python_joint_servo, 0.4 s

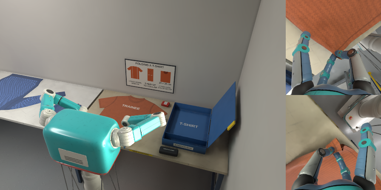R joints 72 42 -95 110 68 -67 -2, 369 -148 53, 4 0 -100, -1 100 0, 0, tips 0 -5 124, 85 0 117, 0 9 123, -85 0 117. L joints 72 57 -100 115 -112 60 -10, 366 239 51, 3 0 -100, 0 -100 0, 0, tips 0 14 120, 76 0 122, 0 4 121, -76 0 122. Torso joints 520. Base. Camera -861 -694 1456, 77 26 -58, 32 -95 -1
right.servo_j([1.252, 0.734, -1.658, 1.927, 1.185, -1.171, -0.039])
right.gripper.move(0.000)
right.move_thumb(0.000, -0.005, 0.124)
right.move_index(0.085, 0.000, 0.117)
right.move_middle(0.000, 0.009, 0.123)
right.move_ring(-0.085, 0.000, 0.117)
left.servo_j([1.250, 0.991, -1.751, 2.014, -1.950, 1.039, -0.176])
left.gripper.move(0.000)
left.move_thumb(0.000, 0.014, 0.120)
left.move_index(0.076, 0.000, 0.122)
left.move_middle(0.000, 0.004, 0.121)
left.move_ring(-0.076, 0.000, 0.122)
torso.move(0.520)
base.move(0.000, 0.000, 0.000)

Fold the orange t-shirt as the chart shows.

right.servo_j([1.316, 0.761, -1.616, 1.978, 1.210, -1.219, -0.016])
right.move_thumb(0.000, 0.026, 0.098)
right.move_index(0.078, 0.000, 0.121)
right.move_middle(0.000, -0.028, 0.087)
right.move_ring(-0.078, 0.000, 0.121)
left.servo_j([1.316, 1.049, -1.714, 2.081, -1.926, 1.086, -0.170])
left.move_thumb(0.000, -0.009, 0.105)
left.move_middle(0.000, 0.036, 0.086)
